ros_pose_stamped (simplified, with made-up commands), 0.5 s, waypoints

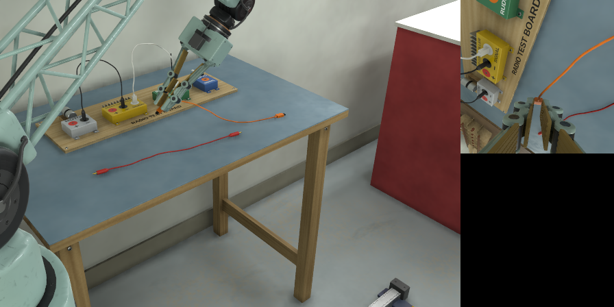R 689 532 101, -65 13 -75, 25 -90 -36, 13. Camera -51 -632 783, 55 65 -53, 77 -64 0
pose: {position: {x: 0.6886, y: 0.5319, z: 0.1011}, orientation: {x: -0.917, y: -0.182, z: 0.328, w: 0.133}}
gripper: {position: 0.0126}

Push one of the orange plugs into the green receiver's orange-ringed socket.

pose: {position: {x: 0.7403, y: 0.5981, z: 0.1323}, orientation: {x: -0.888, y: -0.405, z: 0.127, w: 0.174}}
gripper: {position: 0.0000}
